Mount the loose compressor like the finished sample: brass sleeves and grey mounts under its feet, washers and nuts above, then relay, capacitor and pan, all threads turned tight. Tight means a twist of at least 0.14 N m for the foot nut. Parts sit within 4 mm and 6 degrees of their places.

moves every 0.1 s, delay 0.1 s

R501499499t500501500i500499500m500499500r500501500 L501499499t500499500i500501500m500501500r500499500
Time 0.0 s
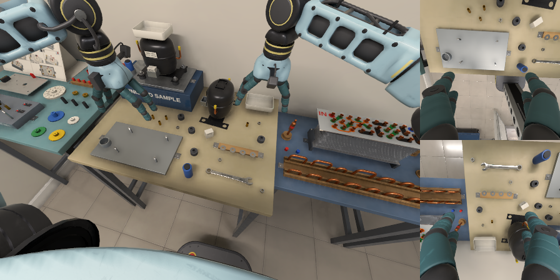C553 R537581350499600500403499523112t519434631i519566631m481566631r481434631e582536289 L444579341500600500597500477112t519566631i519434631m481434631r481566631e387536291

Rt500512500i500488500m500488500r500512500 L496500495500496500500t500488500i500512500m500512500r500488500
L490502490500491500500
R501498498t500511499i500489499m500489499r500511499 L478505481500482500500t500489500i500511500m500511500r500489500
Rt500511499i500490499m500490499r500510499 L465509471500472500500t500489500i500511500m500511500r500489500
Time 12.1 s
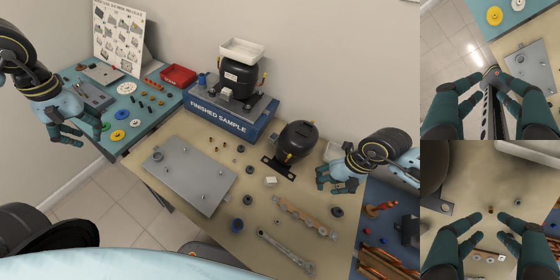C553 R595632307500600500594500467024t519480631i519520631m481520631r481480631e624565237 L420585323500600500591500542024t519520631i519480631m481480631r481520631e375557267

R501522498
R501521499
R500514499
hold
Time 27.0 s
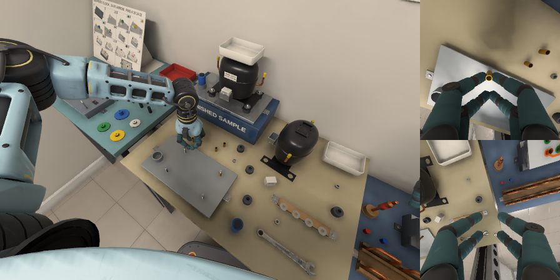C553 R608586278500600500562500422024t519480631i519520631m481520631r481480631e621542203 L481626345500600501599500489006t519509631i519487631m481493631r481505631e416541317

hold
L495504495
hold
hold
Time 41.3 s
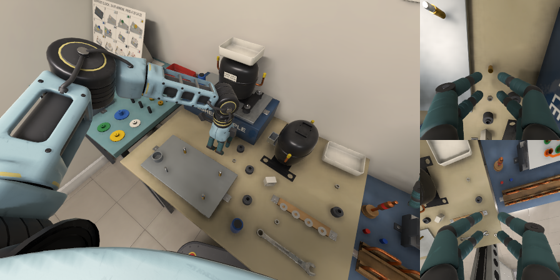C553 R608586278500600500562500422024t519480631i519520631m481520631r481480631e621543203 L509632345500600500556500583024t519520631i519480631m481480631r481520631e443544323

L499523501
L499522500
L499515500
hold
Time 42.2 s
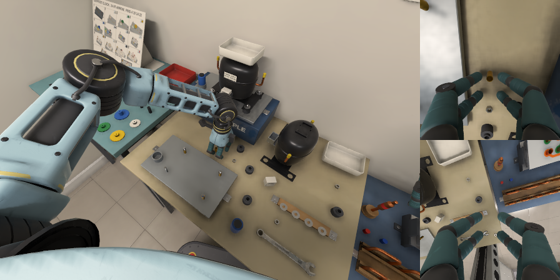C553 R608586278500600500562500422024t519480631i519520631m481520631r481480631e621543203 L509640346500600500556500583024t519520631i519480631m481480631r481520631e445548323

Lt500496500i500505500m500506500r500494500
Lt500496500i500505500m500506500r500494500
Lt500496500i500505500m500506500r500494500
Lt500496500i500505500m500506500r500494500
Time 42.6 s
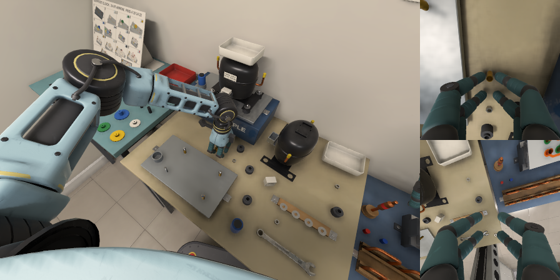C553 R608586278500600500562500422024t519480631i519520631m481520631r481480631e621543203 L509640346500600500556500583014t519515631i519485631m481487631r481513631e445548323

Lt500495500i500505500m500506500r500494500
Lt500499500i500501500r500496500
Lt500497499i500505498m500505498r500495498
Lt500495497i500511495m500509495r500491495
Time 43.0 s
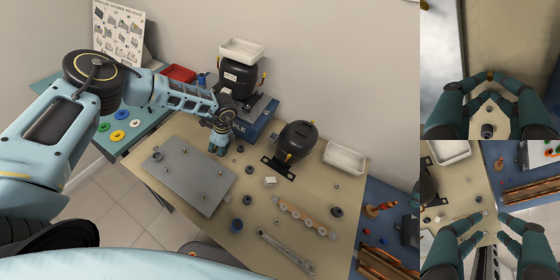C553 R608586278500600500562500422024t519480631i519520631m481520631r481480631e621543203 L509640346500600500556500583008t519512631i519488632m481493632r481507632e445548323

Li500510495
Lt500493498i500511496m500510496r500491496
L498494498t500493498m500509496r500491496
L495485497
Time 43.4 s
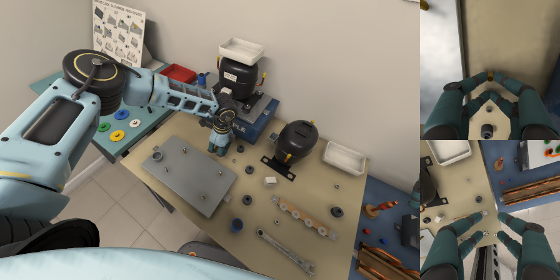C553 R608586278500600500562500422024t519480631i519520631m481520631r481480631e621543203 L509640346500600500556500583006t519511631i519490631m481494631r481506631e445548323

L483478491
L466478481500501500500
L450480473
L440482467500501500500
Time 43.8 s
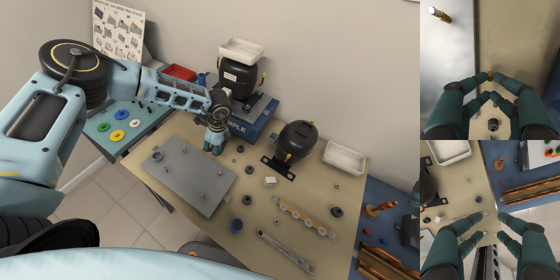C553 R608586278500600500562500422024t519480631i519520631m481520631r481480631e621543203 L503634342500600500556500583006t519511631i519489631m481494631r481506631e439544323

L435483465
L434484463499502500500e431491476
L434484463e427503469
L435484463499502501500e427511462
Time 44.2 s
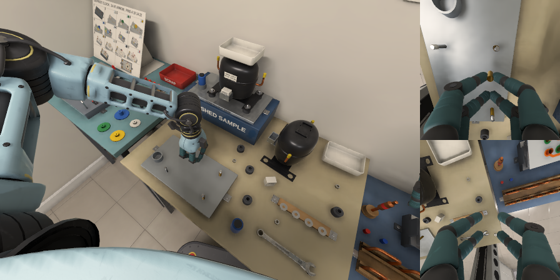C553 R608586278500600500562500422024t519480631i519520631m481520631r481480631e621543203 L483628332501600501557499582006t519511631i519489631m481494631r481506631e419538318

L443489467e436515461
L456498474e452518467
L472504483499501501500e470515478
L485505491e486511489
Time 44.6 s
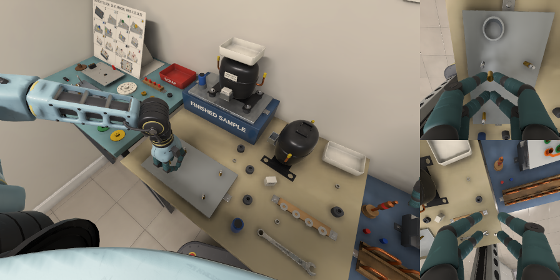C553 R609586278500600500562500422024t519480631i519520631m481520631r481480631e621543204 L468625324501600501558499581006t519511631i519489631m481494631r481506631e399542307

hold
hold
hold
hold
L498503499
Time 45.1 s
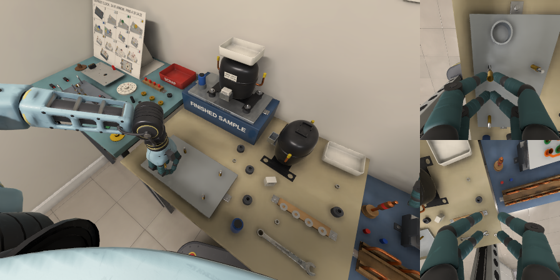C553 R609586278500600500562500422024t519480631i519520631m481520631r481480631e621543204 L464626322500600500559500581006t519511631i519489631m481494631r481506631e395545304

L497507499
L497509499
L498509499
hold
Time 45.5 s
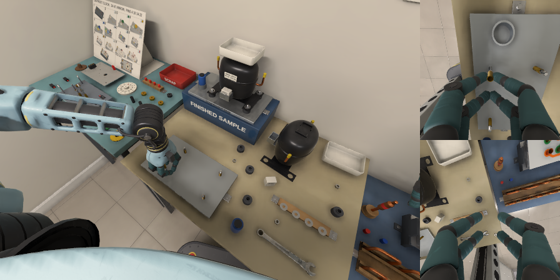C553 R609586278500600500562500422024t519480631i519520631m481520631r481480631e621543204 L464628322500600500559500581006t519511631i519489631m481494631r481506631e395545304

hold
hold
hold
L499505499
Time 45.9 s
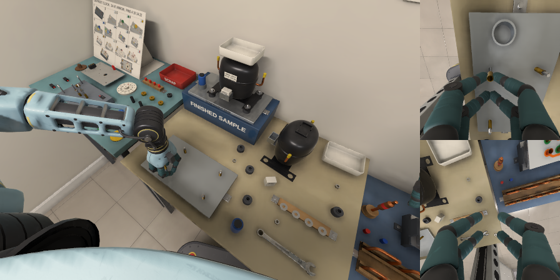C553 R609586278500600500562500422024t519480631i519520631m481520631r481480631e621543204 L464630322500600500559500581006t519511631i519489631m481494631r481506631e395546304

L499511499
L499516499
L499518499
L499516499e503510503
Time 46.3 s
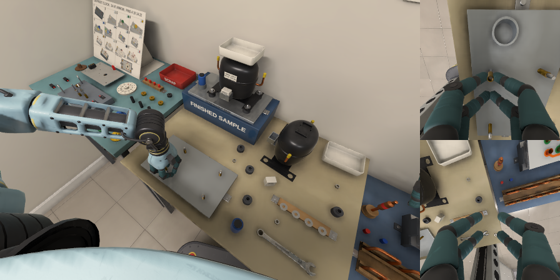C553 R609586278500600500562500422024t519480631i519520631m481520631r481480631e621543204 L464633322500600500559501581005t519511631i519490631m481494631r481506631e395547305

L499512499e500511501
hold
L499503499
hold
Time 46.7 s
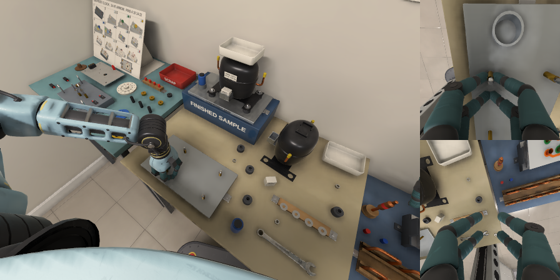C553 R609586278500600500562500422024t519480631i519520631m481520631r481480631e621543204 L464636321500600500559500581005t519511631i519490631m481494631r481506631e396549305

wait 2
L499500499t500497499i500505498m500505498r500495498
L499499499t500499500i500499500m500501500r500501500
L499500499t500502500i500498500m500498500r500502500
L499499499t500504500i500496500m500496500r500504500
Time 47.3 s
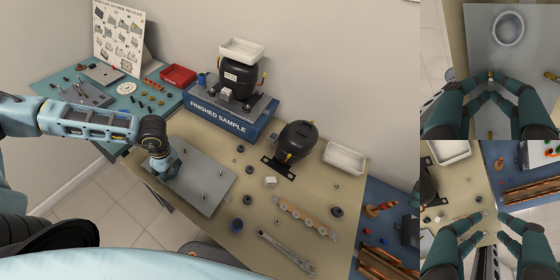C553 R609586278500600500562500422024t519480631i519520631m481520631r481480631e621543204 L464637321500600500559500581007t519512631i519489631m481494631r481507631e396550305

L499492499t500510500i500490500m500487500r500512500
L502482499t500510500i500491500m500487500r500512500
L514471500500501500500t500505500
L528466501500502500500r500505500
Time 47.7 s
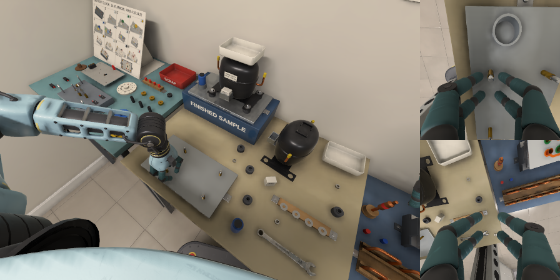C553 R609586278500600500562500422024t519480631i519520631m481520631r481480631e621543204 L464635321500600500559500581023t519521631i519481631m481484631r481516631e395549305

L544472503500504500500t500499500
L556483504500505500500
L564493504500506500500e560494536
L567498504500506499500e564497532
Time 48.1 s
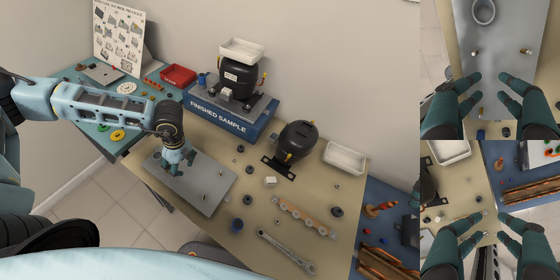C553 R609586278500600500562500422024t519480631i519520631m481520631r481480631e621543204 L478626323499600500562501578027t519522631i519479631m481479631r481521631e404546312

L568499503500506499500
L568499503501506499500
L568499503501506499500
L568500503500506499500
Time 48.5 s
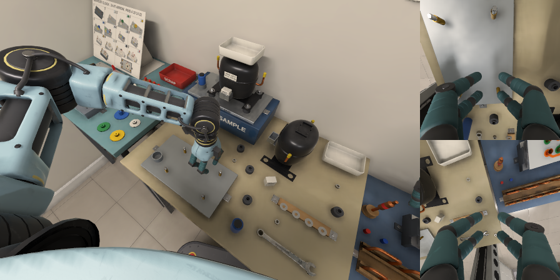C553 R608585278500600500562500422024t519480631i519520631m481520631r481480631e621543204 L499625324499600500567501574027t519521631i519479631m481479631r481521631e424545321

L568500504500507499500
L568500504500507499500
L567502504501506498500
L562506503501506498500
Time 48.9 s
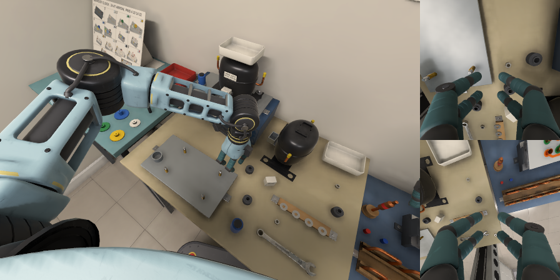C553 R608585278500600500562500422024t519480631i519520631m481520631r481480631e621543203 L518625325499600499572502569027t519521631i519479631m481479631r481521631e445548323

L546513503
L527518502
L512516501
hold
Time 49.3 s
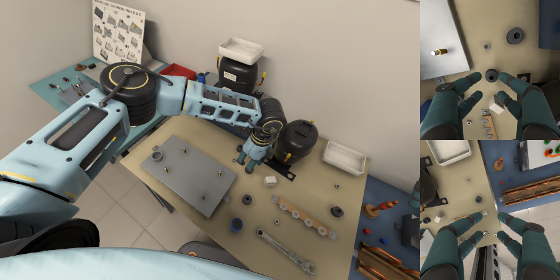C553 R608586278500600500562500422024t519480631i519520631m481520631r481480631e620543204 L535629326499600499575501566027t519521631i519479631m481479631r481521631e461552321

hold
hold
hold
hold
L498505499
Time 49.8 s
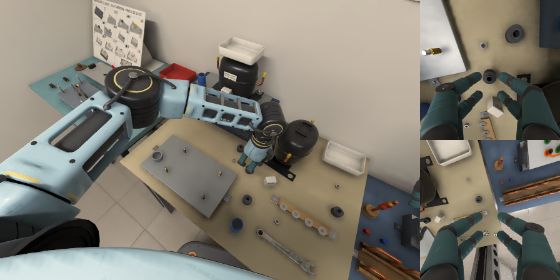C553 R608585278500600500562500422024t519480631i519520631m481520631r481480631e621543204 L536631326500600500575500566027t519521631i519479631m481479631r481521631e462554320

L498511499
L498518499
L499521499
L498520500
